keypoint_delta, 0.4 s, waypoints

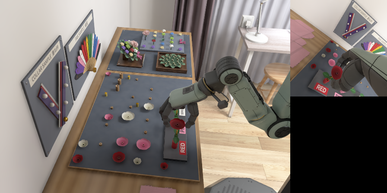R 142 650 657, -2 100 0, -99 -2 16, 51, tips 20 21 149, 30 91 150, 8 92 150, -13 52 68. Base. Camera 809, 2 63 78, 100 -4 0

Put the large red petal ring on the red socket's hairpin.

R503521498485501503513501499t500506499i500497500m500496499r500500500 B501500500
